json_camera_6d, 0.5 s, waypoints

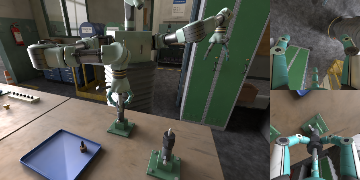R -67 80 594, -1 91 42, -11 -42 90, 31, tips 0 -24 131, 20 11 132, -20 11 132. L 524 -219 863, -1 90 43, -88 19 -44, 142, tips 0 82 147, 71 -41 147, -71 -41 147. Base. Camera 450, 1 -90 -43
{"right": {"position": [-0.067, 0.080, 0.594], "rotation": [-0.994, 0.035, -0.106, -0.110, -0.421, 0.900], "gripper": 0.031, "thumb": [0.000, -0.024, 0.131], "index": [0.020, 0.011, 0.132], "middle": [-0.020, 0.011, 0.132]}, "left": {"position": [0.524, -0.219, 0.863], "rotation": [0.476, 0.381, -0.793, -0.880, 0.192, -0.435], "gripper": 0.142, "thumb": [0.000, 0.082, 0.147], "index": [0.071, -0.041, 0.147], "middle": [-0.071, -0.041, 0.147]}, "base": [0.000, 0.000, 0.000]}

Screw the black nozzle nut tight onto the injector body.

{"right": {"position": [-0.067, 0.079, 0.594], "rotation": [-0.760, -0.286, 0.584, 0.650, -0.314, 0.692], "gripper": 0.016, "thumb": [0.000, -0.016, 0.127], "index": [0.007, 0.006, 0.124], "middle": [-0.009, 0.005, 0.125]}, "left": {"position": [0.524, -0.220, 0.863], "rotation": [0.476, 0.380, -0.793, -0.880, 0.192, -0.435], "gripper": 0.142, "thumb": [0.000, 0.082, 0.147], "index": [0.071, -0.041, 0.147], "middle": [-0.071, -0.041, 0.147]}, "base": [0.000, 0.000, 0.000]}
